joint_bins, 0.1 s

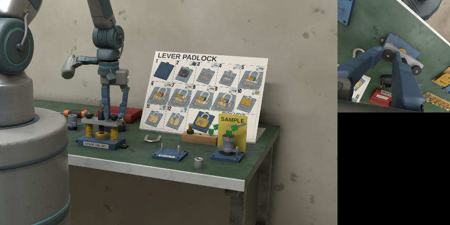R joints -7 37 118 0 25 -21, 503 56 103, 0 0 -100, -45 89 0, 28. Torso joints 248. Base. Camera -743 -943 518, 82 51 -25, 53 -85 1

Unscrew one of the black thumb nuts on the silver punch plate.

129 127 130 129 127 82 67 128 128 128 128
